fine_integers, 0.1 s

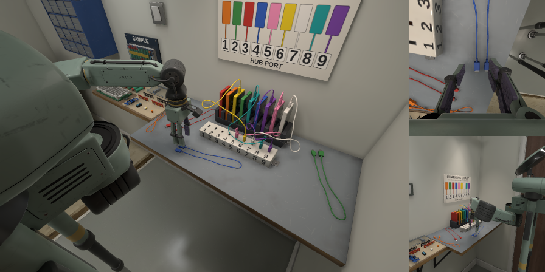R 536 71 63, 0 0 -100, -98 -19 0, 50. Base. Camera 168 -330 534, 58 47 -66, 60 -80 -4
53579,7144,6262,24198,-20002,22,4967,0,0,0

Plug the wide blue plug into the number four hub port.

53956,5687,4275,24284,-19889,20,2167,-6,1,-1
